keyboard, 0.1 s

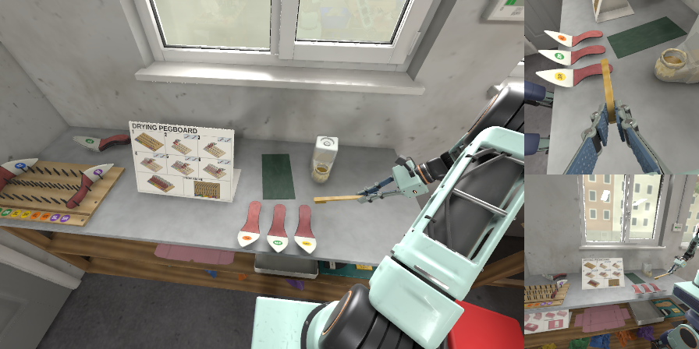R 364 631 447, -66 75 9, 11 -3 99, 13. Base. Head 6 49. Camera 757, 0 75 66, 100 0 0

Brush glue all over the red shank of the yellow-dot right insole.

> d4 f16 s12 j4 x4
